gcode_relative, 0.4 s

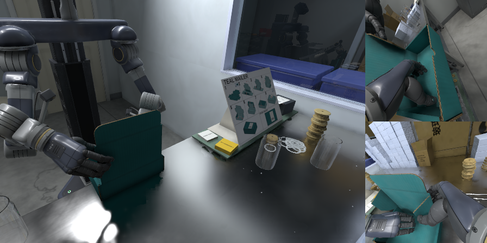R 557 -128 910, 0 79 -62, 100 -1 -1, 46, tips 13 10 124, 21 71 125, 4 72 125, -13 72 122, -26 83 111. L 495 5 768, 23 4 -97, -26 97 -2, 76, tips 15 -1 125, 21 -92 126, 4 -93 125, -12 -93 121, -27 -90 109. Base. Camera 1018 -271 1275, -63 60 -49, 67 74 5

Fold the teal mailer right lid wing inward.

T1 G91 G1 X-2.7 Y6.0 Z-1.1 A0.0 B0.0 C0.0 S39.3
T1 M100 (index) 0.0 -6.4 0.0
T1 M100 (middle) 0.0 -5.2 0.0
T1 M100 (ring) 0.1 -6.4 0.0
T1 M100 (little) 0.0 2.0 0.0
T2 G91 G1 X0.0 Y0.0 Z0.0 A0.0 B0.0 C0.0 S59.6
T2 M100 (thumb) -0.7 -12.5 0.0
T2 M100 (index) -2.0 5.1 -0.4
T2 M100 (middle) 0.0 4.1 0.0
